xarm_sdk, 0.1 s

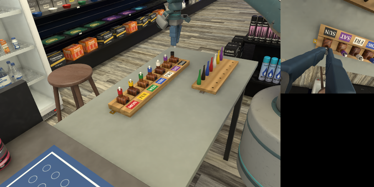R 741 -167 137, -2 5 -100, -28 96 5, 7. Base. Camera -75 642 559, 69 -47 -55, -60 -80 -8
arm.set_servo_cartesian([741.1, -167.3, 136.8, 177.1, -0.4, -163.5])
arm.set_gripper_position(68)
base.move(0.0, 0.0, 0.0)

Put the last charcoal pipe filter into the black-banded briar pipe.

arm.set_servo_cartesian([751.5, -157.8, 125.0, 177.1, 0.0, -163.5])
arm.set_gripper_position(3)
base.move(0.2, 0.0, 0.0)
